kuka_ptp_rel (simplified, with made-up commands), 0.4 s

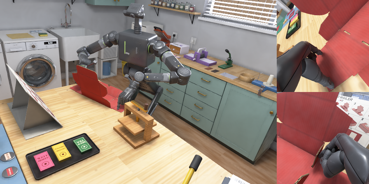R joints 40 52 -51 116 31 -37 59, 508 -124 834, 23 49 -84, 92 15 35, 0, tips 21 44 80, 17 47 124, 6 44 75, -10 40 66, -22 39 60. L joints 61 60 -72 117 41 -60 50, 480 218 795, 2 0 -100, -97 23 -2, 62, tips 13 7 124, 14 -94 127, 6 -45 63, -10 -43 56, -22 -42 52. Torso joints 231. Base. Camera 1471 888 1522, -77 -44 -46, -53 84 10

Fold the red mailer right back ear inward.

R: PTP_REL {A1 0.98, A2 -11.42, A3 -1.75, A4 -0.74, A5 -18.57, A6 -13.38, A7 0.46}
L: GRIP(46.7)
